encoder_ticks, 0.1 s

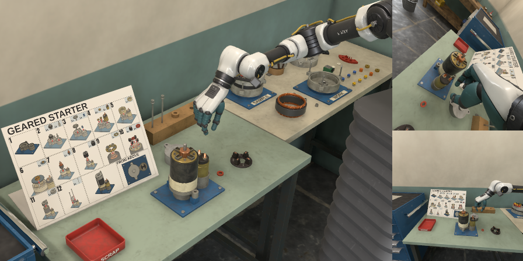R joints -9 57 112 54 -56 2, 422 -405 182, 1 -1 -100, 96 29 0, 10, tips 15 29 124, 15 64 125, 6 44 75, -10 40 66, -21 39 60. Torso joints 449. Base. Camera 1197 760 1107, -44 -71 -56, -86 50 5
1942,2693,3325,2661,1411,2071,10,15,29,124,15,64,125,6,44,75,-10,40,66,-21,39,60,449,0,0,2048

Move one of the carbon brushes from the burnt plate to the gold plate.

1920,2744,3301,2795,1456,1916,10,15,29,125,15,64,126,7,44,74,-10,40,67,-21,39,60,449,0,0,2048
